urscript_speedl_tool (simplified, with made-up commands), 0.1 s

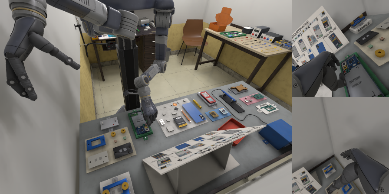R -217 183 261, 54 82 -21, -55 15 -82, 96, tips 15 -12 123, 21 106 124, 4 106 125, -13 107 122, -28 104 102. L 11 618 451, 3 98 -20, -34 20 92, 13, tips 17 -27 107, 17 -67 108, 6 -43 74, -10 -41 66, -21 -39 59. Base. Camera 654, 0 68 73, 100 -1 0

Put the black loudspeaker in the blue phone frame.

right: speedl(in_tool([0.000, 0.000, 0.000, 0.00, 0.00, 0.00]), a=5)
right: rq_move(0)
right: set_thumb([0.000, 0.000, 0.000])
right: set_index([0.000, 0.000, 0.000])
right: set_middle([0.000, 0.000, 0.000])
right: set_ring([0.000, 0.000, 0.000])
right: set_little([0.000, 0.000, 0.000])
left: speedl(in_tool([-0.081, 0.021, -0.063, 0.19, 0.27, 0.56]), a=5)
left: rq_move(215)
left: set_thumb([0.000, 0.000, 0.000])
left: set_index([0.000, 0.000, 0.000])
left: set_middle([0.000, 0.000, 0.000])
left: set_ring([0.000, 0.000, 0.000])
left: set_little([0.000, 0.000, 0.000])
set_base([0.000, 0.000, 0.00])
